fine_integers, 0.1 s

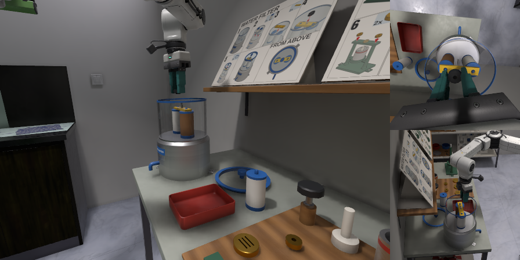R 843 -8 315, 0 0 -100, -14 99 0, 28. Camera 522 -630 321, 52 83 -22, 84 -53 -3
84295,-808,31491,-2271,31317,19,2821

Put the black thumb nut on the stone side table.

79789,-3294,32307,345,31399,23,7
